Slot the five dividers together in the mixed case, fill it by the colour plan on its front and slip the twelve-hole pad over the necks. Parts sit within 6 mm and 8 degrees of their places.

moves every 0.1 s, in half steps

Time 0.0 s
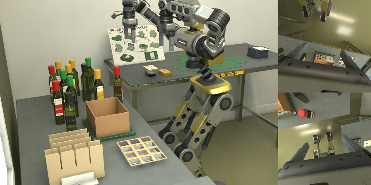C521 R486610737500600500464500593110e498568808 L534609680500600500536500407110e587568633

hold
hold
R500502500e498496502 L500502500e500496498
Re498492502 Le499492496
Re495488503 Le499488496
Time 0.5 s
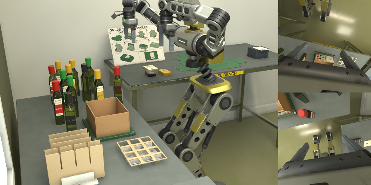C521 R486611737500600500464500593110e497567808 L534609680500600500536500407110e587567633

Re493484503 Le499484494
Re493480505 Le499480494
Re493478505 Le499476492
R500502500e491476503 Le497474491
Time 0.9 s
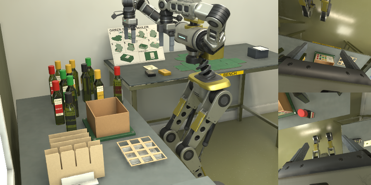C521 R486610737500600500464500593110e496563809 L534609680500600500536500407110e586563632

Re491472503 Le495472491
Re491472503 L500502500e495470491
Re490472502 Le495470493
Re490472502 Le495470493
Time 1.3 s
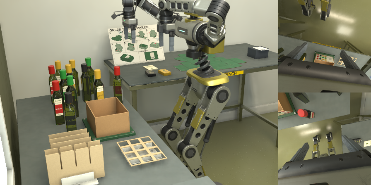C521 R486611737500600500464500593110e494557809 L534609680500600500536500407110e585557630

Re492472501 Le495470493
Re492472501 Le493470493
Re492474501 Le493472495
R500500500e492478499 L500498500e493474495
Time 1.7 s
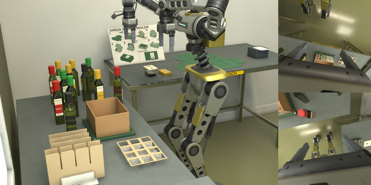C521 R486611737500600500464500593110e492551809 L534609680500600500536500407110e584550629

Re494480499 Le495478495
R500498500e494482499 Le494480497
Re496486499
hold
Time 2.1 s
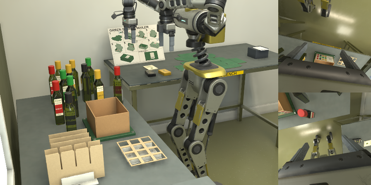C521 R486611737500600500464500593110e491547809 L534609680500600500536500407110e583546628

L500498500
Re500496500 L500498500e500496500
hold
hold
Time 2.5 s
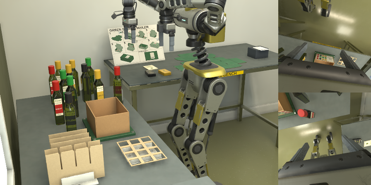C521 R486611737500600500464500593110e491546809 L534609680500600500536500407110e582545628

hold
hold
B500500501
B501500505
B502500513
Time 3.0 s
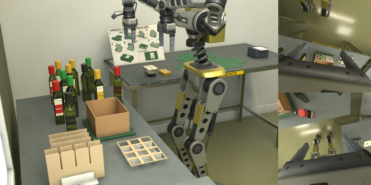C521 R486610736500600500463500593110e490546808 L534609680500600500537500407110e583545628

B503500521
B504500529
R500498498 B505500536
B506500542
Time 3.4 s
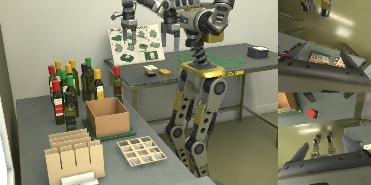C521 R486610726500600500455500589110e484546800 L539609675500600500545500411110e591545627

R500500498 L502500498 B507500549
B508501555
B509501561
B510501566
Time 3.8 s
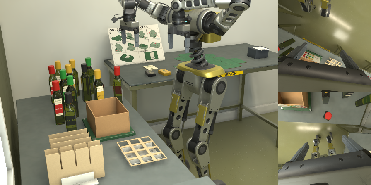C521 R488610707500600500440500580110e474546781 L549609666500600500560500420110e608545628

B511500571
B511500575
B511501578
B512501580
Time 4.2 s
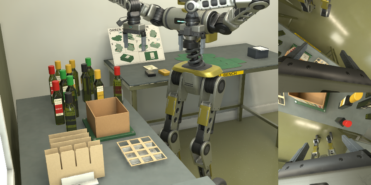C521 R495610684500600500423500564110e465546753 L565609657500600500577500436110e630545634

R502500498 B512501582
B512501584
B512501584
B512501584
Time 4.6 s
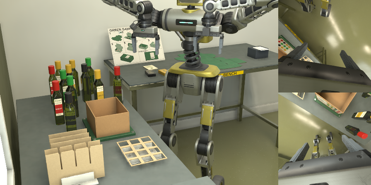C521 R509610660500600500410500543110e464546720 L583609652500600500590500457110e652545646

B512501583
B512501581
B512501579
B511501576
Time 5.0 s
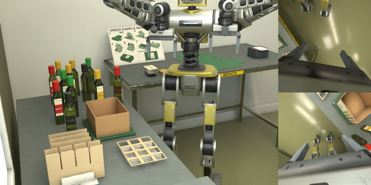C521 R528611642500600500402500520110e470546688 L602609652500600500598500480110e671545662

B511501572
B510500568
B509500563
B508500558
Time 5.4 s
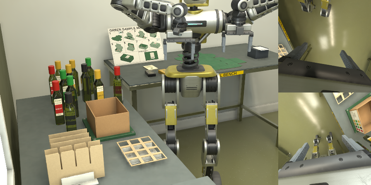C521 R547611631500600500400500500110e480546663 L617609655500600500600500500110e683545680

B508501552
B507501545
R498500500 B505500538
B504500531
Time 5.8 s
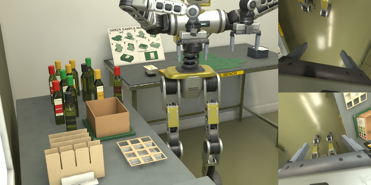C521 R560611625500600500401500487110e491546648 L626609659500600500599500513110e689545693

B503500524
B503500516
R498500500 L498500498 B502500509
B501500501
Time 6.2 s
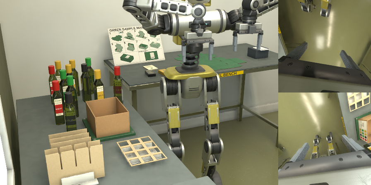C521 R564610624500600500401500483110e495546643 L629609660500600500599500517110e690545697

B501500493
B503500485
B506500478
B508500471
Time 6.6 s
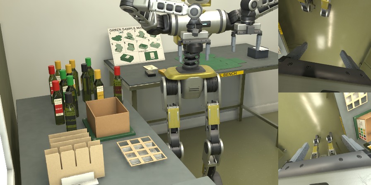C521 R559610623500600500401500488110e492546645 L626609655500600500599500512110e689545691

B510500464
B511499458
B513499451
R498500500 L498500498 B514499445
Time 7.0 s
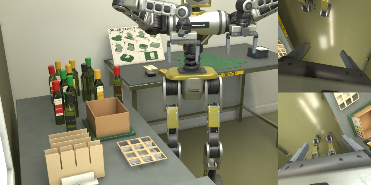C521 R546610621500600500400500501110e483546651 L617609644500600500600500499110e685545673

B515499439
B517499434
B518499430
B519499426
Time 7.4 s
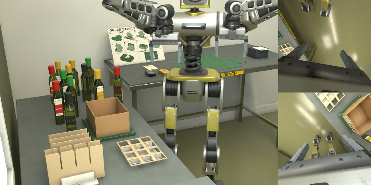C521 R529610621500600500402500519110e471546663 L602609631500600500598500481110e673545645

B520499423
R498500502 B521499420
B521498418
B522498416
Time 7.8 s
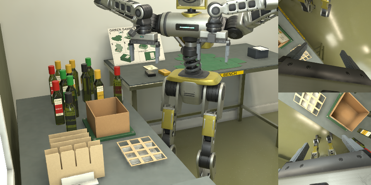C521 R506610625500600500409500542110e459547680 L580609618500600500591500458110e651545614

L498500502 B522498416
B522498416
B521498416
B521499417
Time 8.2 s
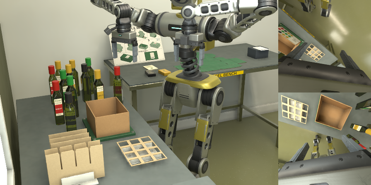C521 R481610638500600500425500566110e452547701 L549609610500600500575500434110e621545589

B521499420
B520499423
B519498426
B518498429
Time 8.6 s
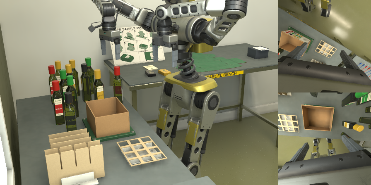C521 R464610653500600500442500581110e450547721 L524609610500600500558500419110e588545573

B517499433
B516499439
L502500498 B514499445
R500500498 B513500450
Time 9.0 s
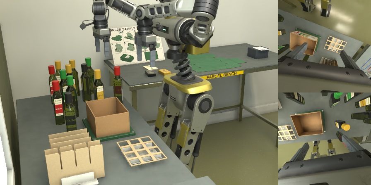C521 R453610667500600500457500590110e452547737 L505609614500600500543500410110e560545566

B511500456
B509500463
B508500471
B506500478
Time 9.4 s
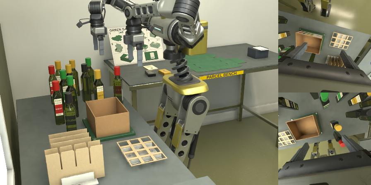C521 R448610676500600500467500594110e455547747 L494609618500600500533500406110e543545564

B504500485
R502500498 L502500498 B502500492
hold
hold
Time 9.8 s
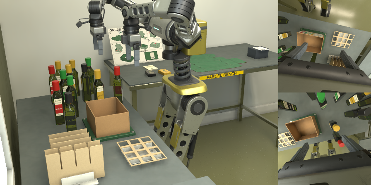C521 R448610678500600500469500595110e456546749 L493609618500600500531500405110e538545563

hold
hold
R500492498497504493460 L494496499503496507460
R503484494492510483460 L484494498508488515460
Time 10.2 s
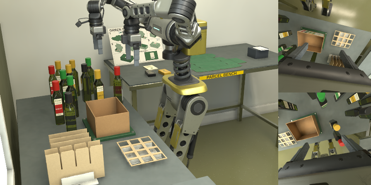C521 R448609677503600498471503596093e456547749 L492609618497600502533503406090e539546563

R502476486487520468460 L463496490516478529460
R501472478480528455465 L440500483524470540460
R498476471476542446500 L415506471531462551460
R497484465475556440500 L396512462534454558486e551564471
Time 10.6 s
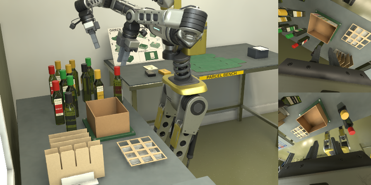C521 R448605673530594482494520598042e453553752 L480609615469594514548528417025e549555557

R495498465477566440500 L390518453530450557500
R493508465480572442500e497544536 L393522448527448552500e508556485
R489516466484576443500e504540543 L402528439520440545500e483544489
R487520468486578445500e509542550 L412534428515432535500
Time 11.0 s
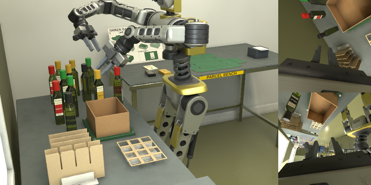C521 R446606664547567443561522576042e452563759 L455615601429570506559564452022e551566553

R486522470486578445500e511544548 L423542422509424524500
R484524471486578445500e517540551 L434550413506416513500
R480526473486578445500e518536545 L447554407506408503500
R478528474486578447500 L462558403509404497500
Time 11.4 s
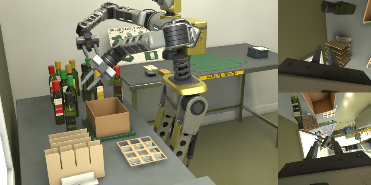C521 R442611658528543414596494528042e455571769 L442626582434566465571570498022e534568556

R477528476488580448500 L478560402517406494500
R477530478488580446500 L494564402529408496500
R477532480488578446500 L510562404540414500500
R476536484490578446500 L522562408548420505500
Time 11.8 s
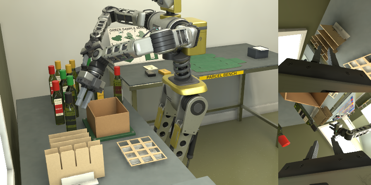C521 R438618654488532406585455474042e457577773 L441639561466579449554561558022e522573559

R477538491492580446500 L531558412555426512500e533528483
R481540495494580447500e479534467 L539554417560430519500e550528477
R484542502496580447500e473536453 L542550421559430523500e560530477
R489546508498578445500e471528437 L539548427557432525500e555526484
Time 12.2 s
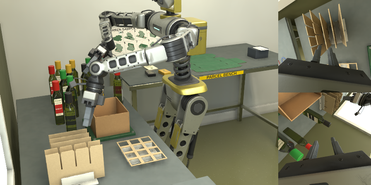C521 R434627653451541423534427440042e453583766 L450651544476593472504530595022e531580555

R496548516503576442500 L531542442547438521500
R502550525507574440500 L522534461536448517500
R516550543515570438500 L511524479525464512500
R532550559520566432500 L506514489515478506500
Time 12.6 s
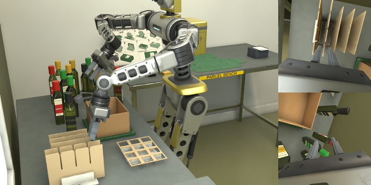C521 R437638660444571457465432435042e448586753 L454657536472595487469504595022e537584554

R544548571522562431500 L501506496506490503500
R550544574522560431500
R543536563519556442500e500504500
R534530545513548455500e500502502
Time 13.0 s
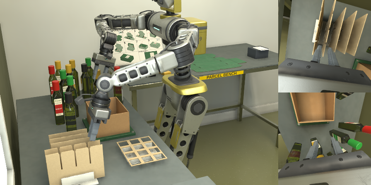C521 R446647674471595487417469454042e447586751 L454658536472595487467503594022e538585553

R520524527506536471500e502510502 Le498498500
R508514513504524484500e500506500
R503508507501512494500e501500496
R502504500500502498500e500502500 L502502500
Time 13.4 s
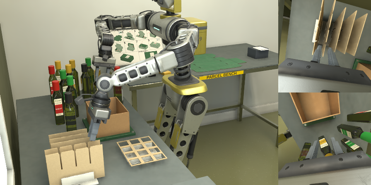C521 R448650677480598493408479467042e447587751 L454658536472595487467503594022e538584554

hold
hold
R498500500500500500500 L500510500
L500522500500498500500
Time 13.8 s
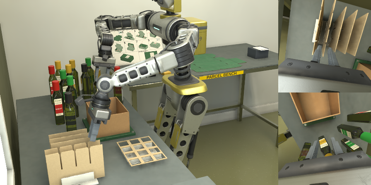C521 R448650677480598493408479467042e447588751 L454659536472595487467503594022e537584554

R500500500 L502538500
L502546500
L500542500
L500528500
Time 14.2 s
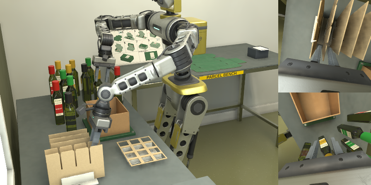C521 R448650677480598493408479467042e447588751 L454668536472595487466503594022e536588554

L500514502
L500504500
hold
hold
L500500500500500500478
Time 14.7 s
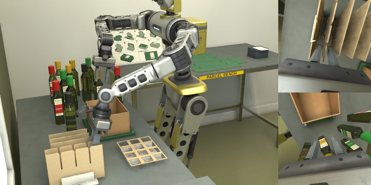C521 R448650677480598493408479467042e447588751 L454669536472595487466503594022e535588554

hold
hold
hold
L500498500
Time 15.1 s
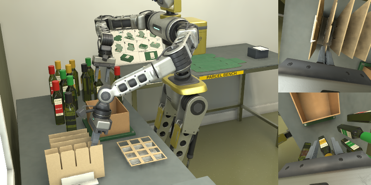C521 R448650677480598493408479467042e447588751 L454669536472595487466503594002e535588554

L500488500
L500472500
L500450500
L500430502
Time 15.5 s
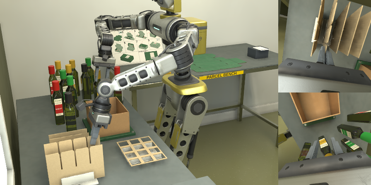C521 R448650677480598493408479467042e447588751 L454661536472595487466503594002e537586554

L499412504
L503402509
L504398517502502498500
L506400527502504498500
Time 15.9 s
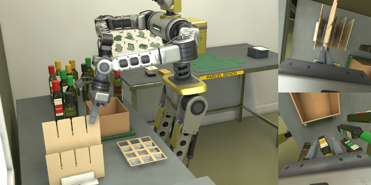C521 R448650677480598493408479467042e447588751 L455640539472595488467502594002e541580553

L508408544500506500500
L512420558500508500500
L517438577500518500500e520480499
L523458590500528500500e522482499
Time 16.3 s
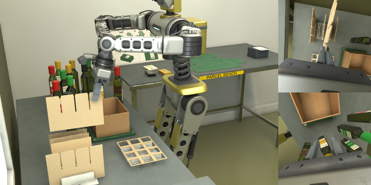C521 R448650677480598493408479467042e447588751 L458624553470595490477503597002e545576552

L526476599502538498500
L527488603502546498500
L529498603502550498500
L529506601502550498500
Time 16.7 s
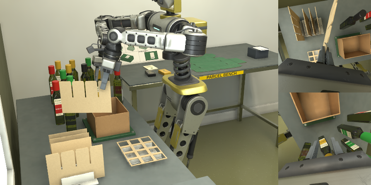C521 R448650677480598493408479467042e447588751 L464622575470595501510502599002e549575552

L529510601502552500500
L527514601502552500500
L525518601504552499500
L523522603502552498500
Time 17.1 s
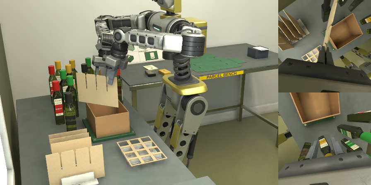C521 R448650677480598493408479467042e447588751 L470625596473595514547501588002e548576552

L519528602502550500500e461492506
L516534599502548500500e452496507
L513538589502544500500e448502510
L509542574502540500500
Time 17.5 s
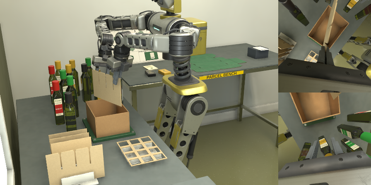C521 R448650677480598493408479467042e447588751 L473633617479595522575501567002e538575554

L505534547502530500500
L504524525502518500500
L502514510500508500500
hold
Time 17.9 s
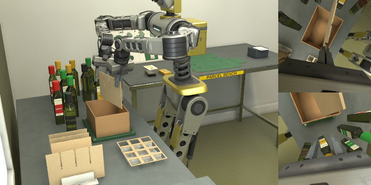C521 R448650677480598493408479467042e447588751 L474637622482595525582500557002e532577555

hold
hold
L500514498
L498528498
